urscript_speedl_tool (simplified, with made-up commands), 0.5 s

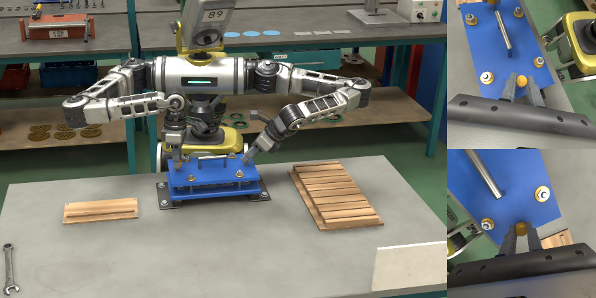R -138 885 1644, 0 100 -2, -10 -2 -100, 20. L 78 881 1680, -62 76 21, 34 1 94, 20. Base. Camera 1002, 0 45 89, 100 -1 0

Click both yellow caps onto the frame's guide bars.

right: speedl(in_tool([0.000, 0.000, 0.001, 0.00, 0.00, 0.00]), a=5)
right: rq_move(232)
left: speedl(in_tool([-0.003, 0.000, 0.007, 0.00, 0.00, 0.00]), a=5)
left: rq_move(255)
set_base([0.000, 0.000, 0.000])
